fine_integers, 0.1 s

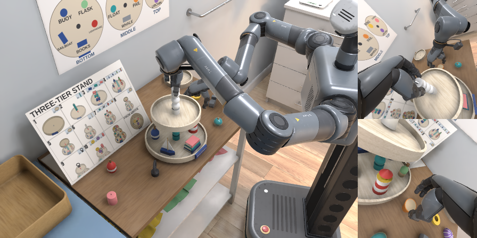R 545 -40 72, 1 0 -100, 100 0 1, 49, tips 17 14 124, 26 79 125, 6 80 124, -13 40 67. L 598 123 273, 1 0 -100, -21 98 0, 27, tips 18 -24 124, 25 -67 125, 6 -68 125, -13 -41 58. Base. Camera 393 1018 970, 16 -72 -68, -98 -21 0
54454,-4010,7157,22119,22220,29,4855,1668,1445,12359,2649,7911,12451,560,7988,12415,-1311,4031,6680,59824,12265,27264,-3384,31162,-11,2675,1770,-2403,12383,2530,-6672,12497,560,-6783,12502,-1335,-4096,5804,0,0,0

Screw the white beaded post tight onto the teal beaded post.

54469,-4016,7143,22121,22223,25,4867,1675,1421,12359,2636,7919,12449,560,7992,12411,-1317,4030,6690,59833,12264,27194,-3462,31242,-25,3467,1767,-2053,12382,2628,-7252,12499,560,-7160,12501,-1335,-4046,6103,2,-3,-3
